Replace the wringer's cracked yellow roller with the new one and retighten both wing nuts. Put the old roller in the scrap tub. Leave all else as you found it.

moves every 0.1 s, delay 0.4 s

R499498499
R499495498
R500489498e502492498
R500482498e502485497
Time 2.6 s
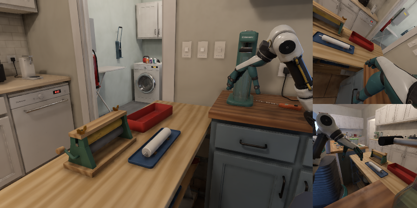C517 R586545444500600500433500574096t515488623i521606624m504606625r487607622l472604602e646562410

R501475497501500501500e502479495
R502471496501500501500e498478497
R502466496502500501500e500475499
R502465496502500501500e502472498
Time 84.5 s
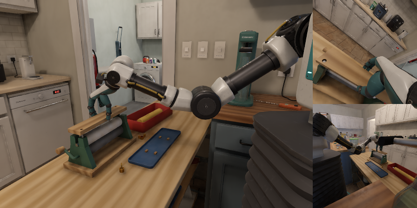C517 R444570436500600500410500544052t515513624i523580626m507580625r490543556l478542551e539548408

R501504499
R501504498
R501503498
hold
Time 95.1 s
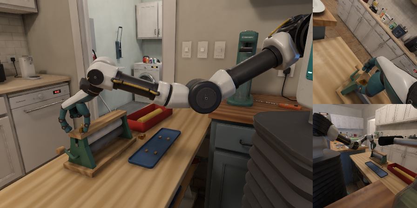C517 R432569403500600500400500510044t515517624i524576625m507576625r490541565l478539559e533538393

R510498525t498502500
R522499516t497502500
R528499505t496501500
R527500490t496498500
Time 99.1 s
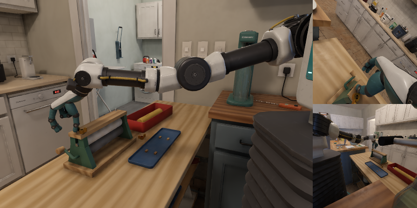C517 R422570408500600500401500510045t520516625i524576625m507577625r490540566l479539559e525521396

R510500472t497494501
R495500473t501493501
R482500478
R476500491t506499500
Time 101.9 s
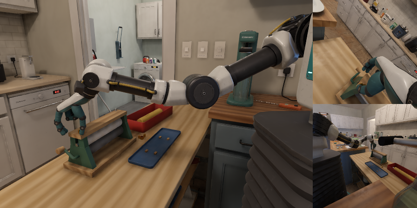C517 R428570402500600500400500510046t517516625i524576625m507577625r490540566l479539559e531534393

R496498502t499505499
R496497503
R497498504t498504499
R497498505
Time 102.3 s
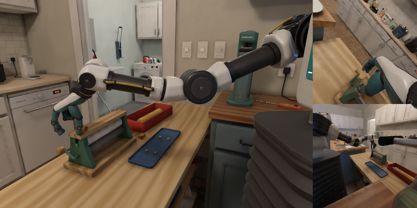C517 R426570402500600500400500510044t517517625i524576625m507577625r490540566l479539559e529531393

R498498506t497504499
R499498506
R500498507t496505500
R501498507t495505500
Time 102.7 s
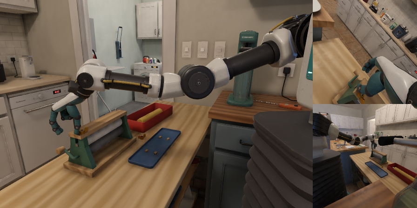C517 R424570403500600500400500510044t517518624i524576625m507577625r490540566l479539559e527527394

R502498508t494505500
R503498508t492505499
R504498509t491505499
R505499510t489505499
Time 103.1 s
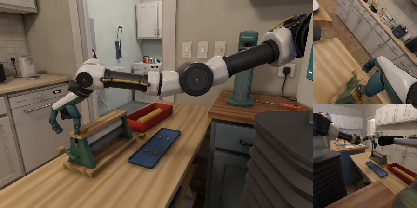C517 R423570405500600500401500510045t519517624i524576625m507577625r490540566l479539559e526525395

R506498510t488503499
R502498500500500500500t486502499
Rt484499499
Rt484498499
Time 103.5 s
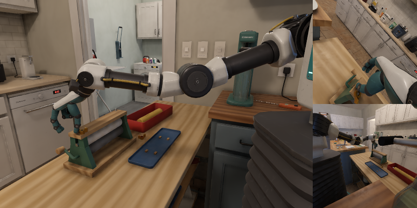C517 R424570406500600500401500510042t521519624i524576625m507577625r490540566l479539559e527526396

Rt487498499
R502498505t487497499
hold
Rt487496498
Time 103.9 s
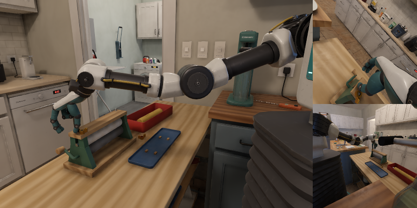C517 R424570405500600499401500511040t517521624i524576625m507577625r490540566l479539559e527527395

R502496501t487496498
R501492494t487495498
R505483498501501500500t487495499
R514475510500504500500t491496499
R525480526500509500500t494496500
R534491536500513499500t501498501
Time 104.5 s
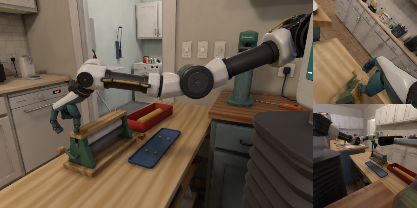C517 R423570405500600499401500511042t514520624i524576625m507577625r490540566l479539559e527527395

R539500539500515499500t509501501
R539501540500516499500t509503501
R539501540500516499500t506502500
R539501540500516499500
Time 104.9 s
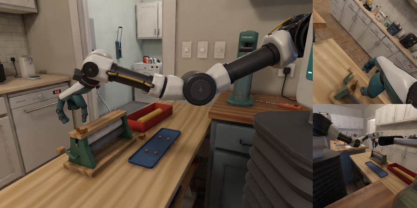C517 R429563411499600499402499520047t504515623i524576625m507577625r490540566l479539559e530532396

R540501540501516499500
R540501541501516499500
R540501541500516499500
R539501541500516499500
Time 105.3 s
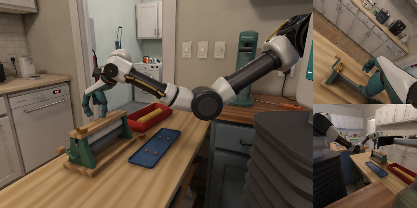C517 R444564427499600499409499541044t514517624i524576625m507577625r490540566l479539559e538546402

R538501540500516499500
R538501540500516499500
R538505539500516500500
R536512537500515500500
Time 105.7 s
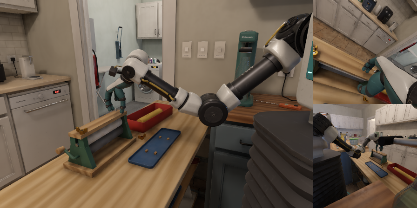C517 R458565441499600500418499558044t515517624i524576625m507577625r490540566l479539559e546555411

R529525530500512499500
R520538521501508499500
R512547511501504499500
R505548503500502500500
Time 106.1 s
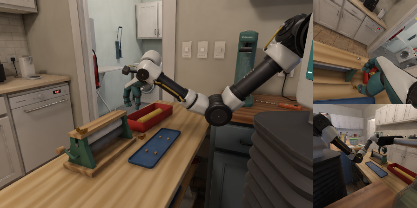C517 R475567460499600500436499576044t515517624i524576625m507577625r490540566l479539559e556560424

R502543499
R501537498
R501526499
R501517499
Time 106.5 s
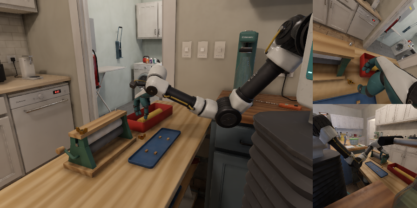C517 R482583468500600500444500583044t515517624i524576625m507577625r490540566l479539559e568565431

R501509499
hold
hold
hold
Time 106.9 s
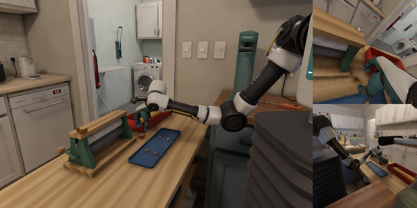C517 R482597468500600500444500583044t515517624i524576625m507577625r490540566l479539559e572568428

hold
hold
R500498499
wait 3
R500504498500498500500t500505500i500496500m500496500
R500510497501496500500
R500514497t501503500i500499500m500499500
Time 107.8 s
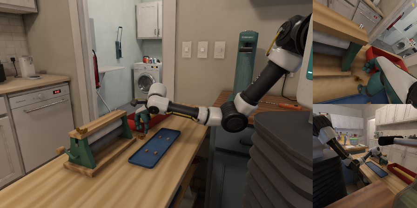C517 R482599468499600500444500583044t515517624i524576625m507577625r490540566l479539559e573569428

R500513498t501512498i500494499m499495499r500501498l500500499
R501511499t501504500i500497500m500498500r500501500l500499500
R501509499t501510498i499494499m500494499r500500498l500500498
R501505500t499494501i500503500m500501501r500500501l500500501
Rm500502501
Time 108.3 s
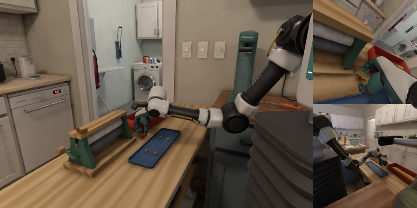C517 R482603467500600500441500581037t515521624i523572625m507573625r490540566l479539559e574569427

Ri501504501
hold
hold
R501499499t500512500i500489500m500488500
